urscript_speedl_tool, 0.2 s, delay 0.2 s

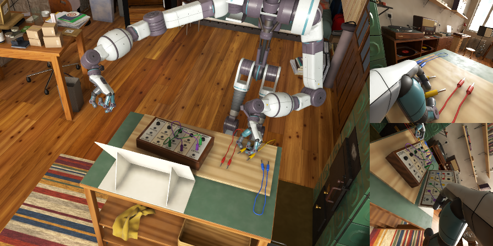R -380 1040 1281, -26 87 -43, 85 0 -52, 35, tips 23 20 140, 23 96 141, 9 54 93. L 362 1232 1208, -54 75 -40, -59 0 81, 12, tips 24 -35 133, 26 -81 135, 9 -54 93. Base. Camera 2044, 3 66 75, 100 -4 0

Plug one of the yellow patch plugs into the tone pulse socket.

speedl(in_tool([0.000, 0.000, 0.000, 0.00, 0.00, 0.00]), a=5) # right
rq_move(180) # right
set_thumb([0.000, 0.000, 0.000]) # right
set_index([0.000, 0.000, 0.000]) # right
set_middle([0.000, 0.000, 0.000]) # right
speedl(in_tool([0.000, 0.000, 0.000, 0.00, 0.00, 0.00]), a=5) # left
rq_move(246) # left
set_thumb([0.000, 0.000, 0.000]) # left
set_index([-0.004, 0.010, 0.000]) # left
set_middle([0.000, 0.000, 0.000]) # left
set_base([0.000, 0.000, 0.00])
